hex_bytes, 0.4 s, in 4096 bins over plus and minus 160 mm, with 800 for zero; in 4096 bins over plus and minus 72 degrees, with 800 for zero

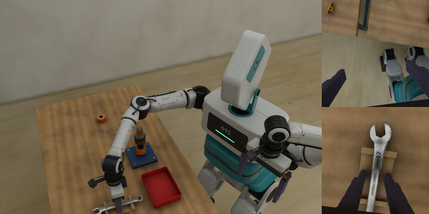R -182 1108 717, 0 100 0, -31 0 95, 40. L 327 829 611, 0 100 0, -65 0 76, 128. Base. Camera 1129, 0 63 78, 100 0 0

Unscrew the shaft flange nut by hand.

7D383A5947FC7FE89AAFF800800800800800800000800800800
